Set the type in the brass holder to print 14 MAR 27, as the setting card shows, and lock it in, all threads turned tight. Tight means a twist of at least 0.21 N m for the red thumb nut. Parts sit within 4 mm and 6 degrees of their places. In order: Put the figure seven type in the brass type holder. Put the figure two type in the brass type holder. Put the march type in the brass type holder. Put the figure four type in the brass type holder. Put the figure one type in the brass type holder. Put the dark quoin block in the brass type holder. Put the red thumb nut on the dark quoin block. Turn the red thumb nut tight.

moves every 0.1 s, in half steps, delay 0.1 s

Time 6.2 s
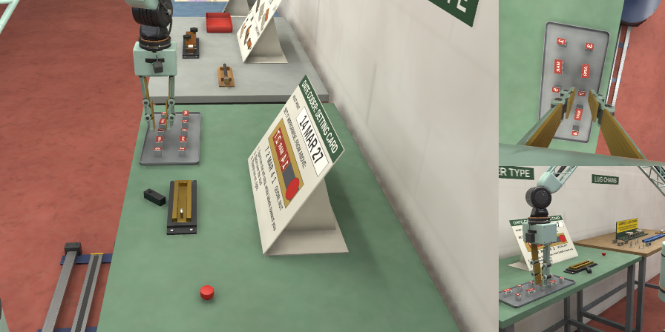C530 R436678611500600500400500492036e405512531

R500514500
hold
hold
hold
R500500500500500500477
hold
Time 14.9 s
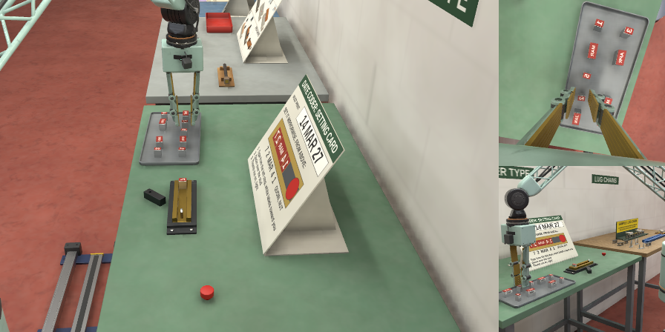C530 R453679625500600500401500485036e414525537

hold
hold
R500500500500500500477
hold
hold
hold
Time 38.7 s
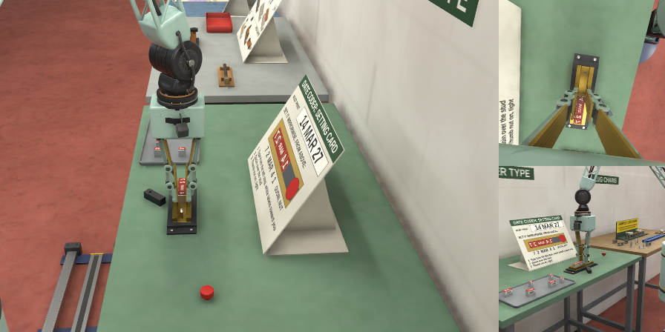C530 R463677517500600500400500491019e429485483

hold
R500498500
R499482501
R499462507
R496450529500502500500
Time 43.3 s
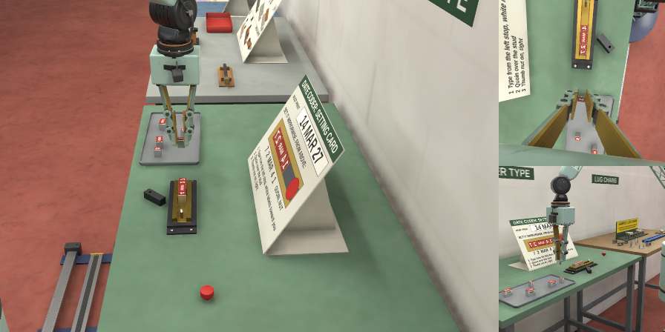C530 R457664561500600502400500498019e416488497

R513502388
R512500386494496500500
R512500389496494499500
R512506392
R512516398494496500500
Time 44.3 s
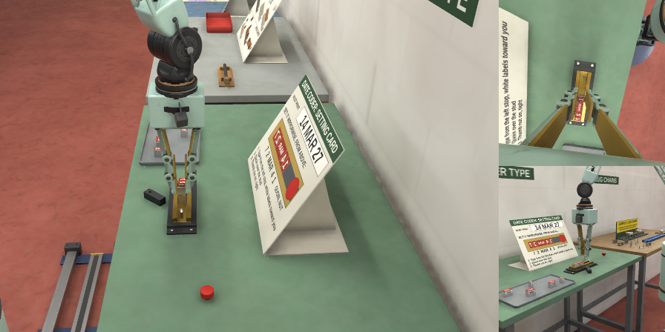C530 R463669513500600500400500491019e425479476

R500500500
hold
hold
hold
R500504500
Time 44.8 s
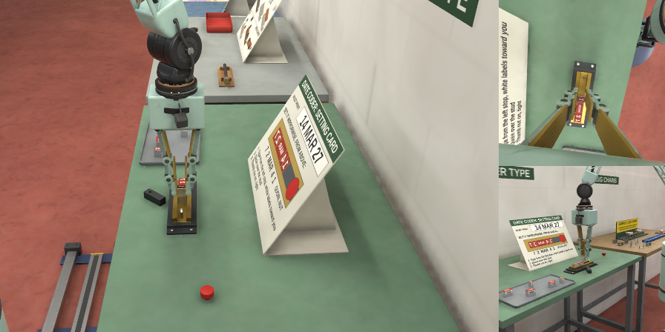C530 R463670513500600500400500491019e425480476

R500508500
R500510500
R500510500
R500510500
R500510500
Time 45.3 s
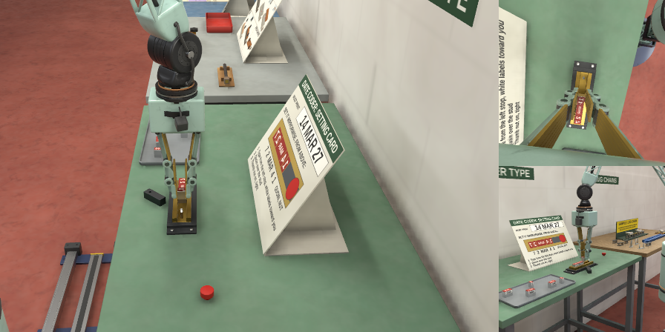C530 R463672513500600499400500491019e426481478

R500510500
R500510500
R500510500
R500510500
R500510500
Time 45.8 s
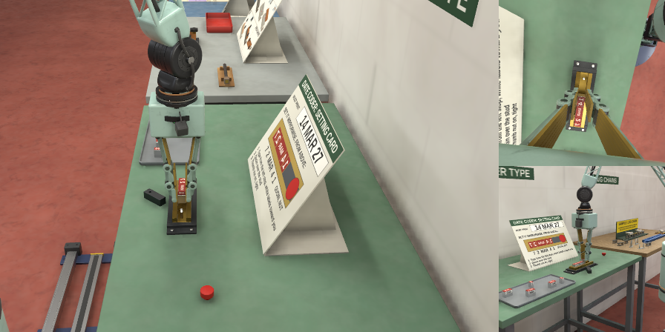C530 R463675513500600499400500491019e428483479

R500510500
R500508503
R499508504
hold
hold
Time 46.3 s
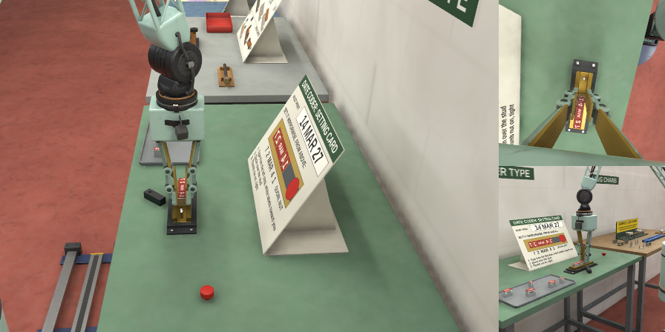C530 R463677514500600499400500491019e429484481

R500500500
hold
R500500500500500500517
hold
hold
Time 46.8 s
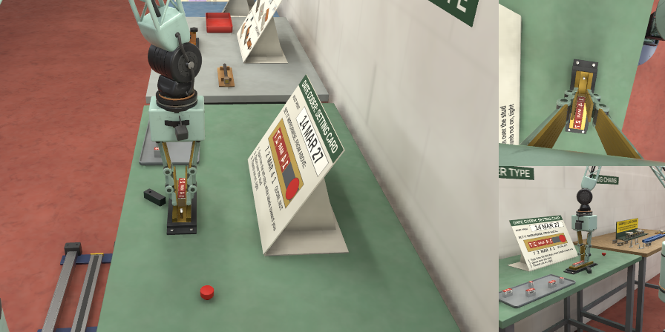C530 R463677514500600500400500491019e429484481

hold
hold
hold
R500498500
R500482500500504500500
R499466501500512500500
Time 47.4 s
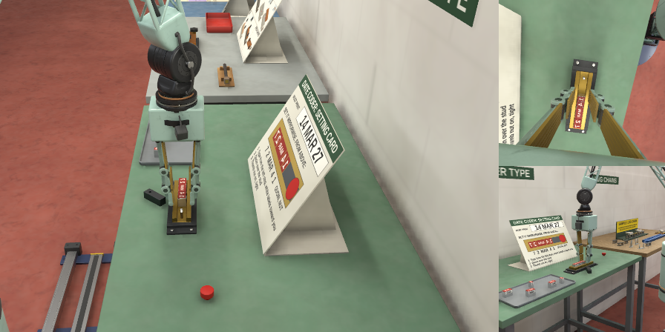C530 R463677514500600500400500491036e429484481

R494462503500536500500
R489472506500560500500
R484480512500572500500
R479484514500572500500
R475488515501572501500
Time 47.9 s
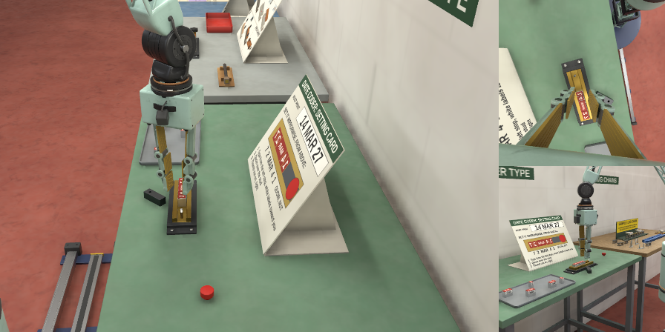C530 R460669516501600500407501537036e423479477

R474494517501572501500
R474496517499572501500
R474498517499572501500
R474500517501572501500
R475502515501572501500
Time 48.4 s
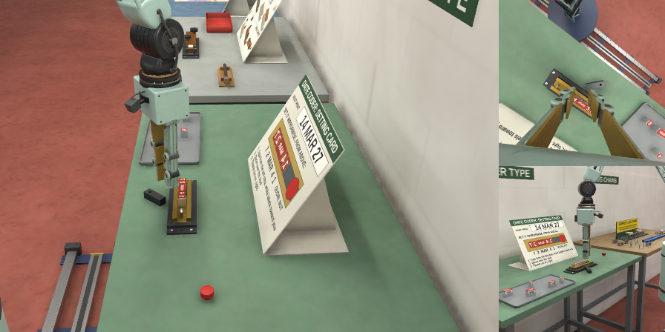C530 R453667520501600499451501587036e418478479

R475506515501572501500
R474510517501572501500
R477512514501572501500
R481518512501570501500
R482522511501570501500
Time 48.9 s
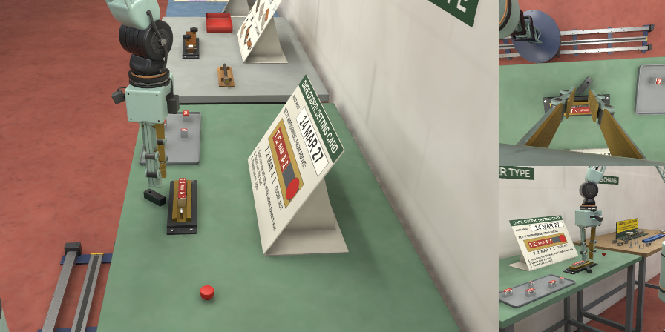C530 R447670524500600500517500599036e415479483

R486526509500568500500
R493528505500554500500
R496526502501536501500
R497516500501518501500
hold
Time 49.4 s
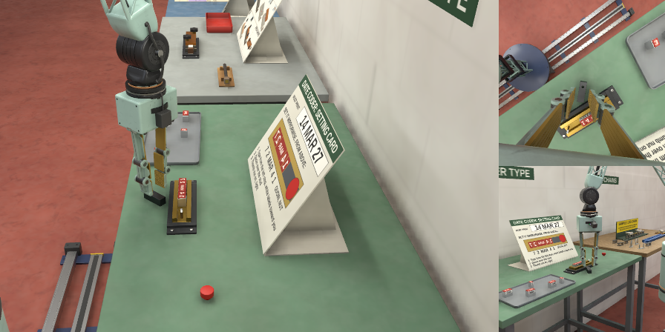C530 R444677525500600499561501579036e417483489

hold
hold
R501510501
R500520500
R500524500
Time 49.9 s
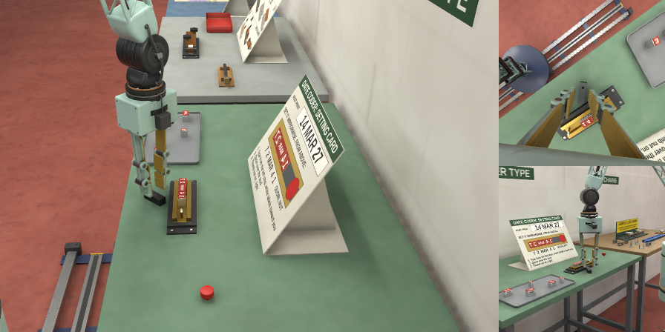C530 R444678526500600500562500579036e417483490

R500518500
R500510500
hold
hold
hold
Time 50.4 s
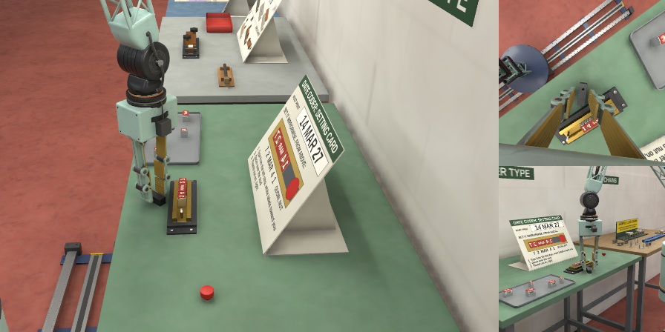C530 R444681525500600500562500579036e419486493

R500500500500500500477
hold
hold
hold
hold
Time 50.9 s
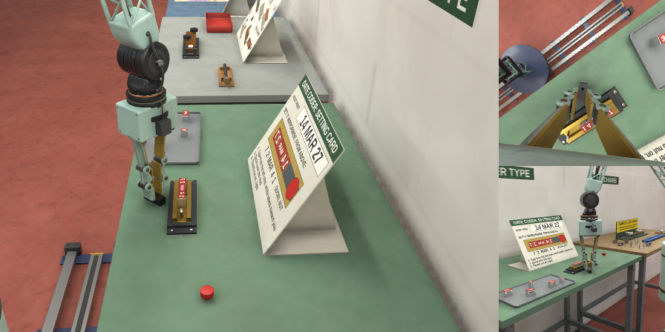C530 R444681525500600500562500579019e419486493

hold
R500498500500500500493
R500482500
R500464500500496500500
R501456499500474500500
R504460498500448500500
R505464494500434500500
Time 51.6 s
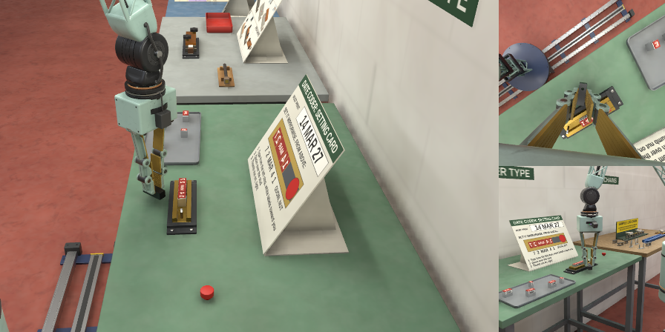C530 R444675525500600500555500584020e416482488

R508466491500432500500
R511470488500432500500
R516474485497432500500
R520478484497432500500
R522482479500434500500
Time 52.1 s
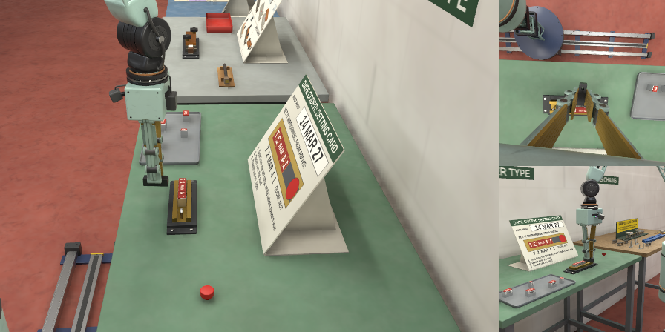C530 R447667523500600501495500600020e413477481

R523488478500434500500
R524492476499432499500
R524496476499432499500
R526498475499432499500
R526500475499432499500
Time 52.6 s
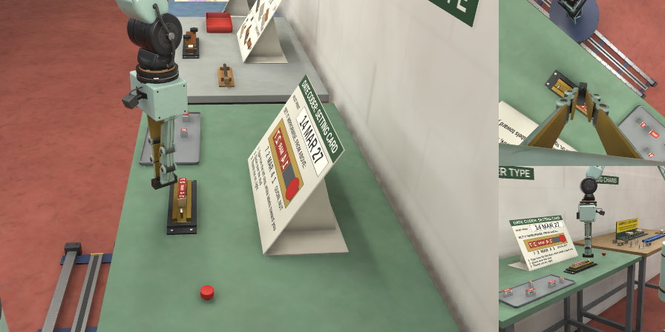C530 R453664517499600500436499577020e416475475

R524500476499432499500
R524502476499432499500
R524506476499432499500
R523512478500432497500
R522516479501436499500
